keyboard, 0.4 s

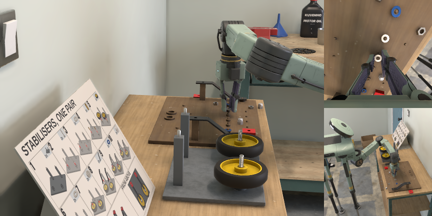R 222 501 1618, 0 100 1, 98 0 22, 18. Base. Camera 551, 0 30 95, 100 0 0

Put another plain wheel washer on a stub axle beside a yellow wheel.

> a7 r44 s79 x5
